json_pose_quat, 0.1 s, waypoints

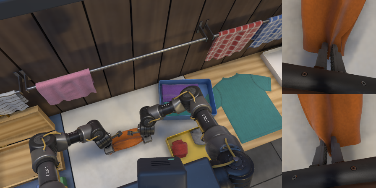R 381 -83 27, 4 6 -100, 100 3 4, 10. L 384 120 30, 1 -6 -100, -100 -4 0, 9. Camera 109 27 1284, 39 -13 -91, -31 -95 0
{"right": {"position": [0.381, -0.083, 0.027], "rotation": [0.004, -0.694, -0.719, -0.035], "gripper": 0.010}, "left": {"position": [0.384, 0.120, 0.030], "rotation": [0.018, 0.719, -0.694, 0.022], "gripper": 0.009}}

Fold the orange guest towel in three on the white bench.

{"right": {"position": [0.383, -0.084, 0.059], "rotation": [0.005, -0.692, -0.721, -0.031], "gripper": 0.006}, "left": {"position": [0.385, 0.120, 0.060], "rotation": [0.014, 0.719, -0.694, 0.025], "gripper": 0.005}}
